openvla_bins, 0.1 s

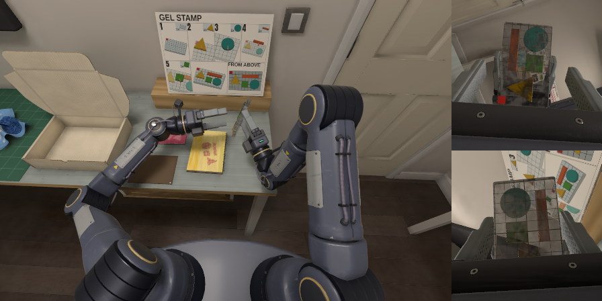R 64 -110 707, -42 -88 20, -2 23 97, 75. L -9 -113 706, 98 -19 6, 2 -23 -97, 94. Base. Camera 681, 0 -58 -81

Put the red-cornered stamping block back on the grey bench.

128 128 128 128 128 128 152 135 132 127 128 129 128 219 128 128 128
